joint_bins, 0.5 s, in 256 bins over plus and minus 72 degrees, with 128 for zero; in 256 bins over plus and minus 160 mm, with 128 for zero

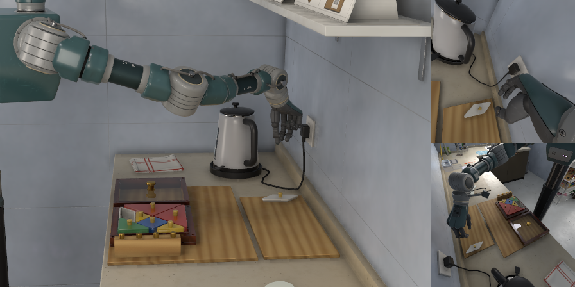R joints 70 12 -62 43 66 -54 -12, 755 -27 206, 0 0 -100, 82 58 0, 25, tips 15 27 124, 24 67 125, 6 67 125, -10 40 66, -21 39 60. Torso joints 816. Base. Camera -150 -1790 744, 35 90 -27, 93 -36 2

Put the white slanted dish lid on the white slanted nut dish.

128 128 128 129 128 127 129 65 128 128 128 128 128 128 128 128 128 128 128 128 128 128 128 107 128 128 128
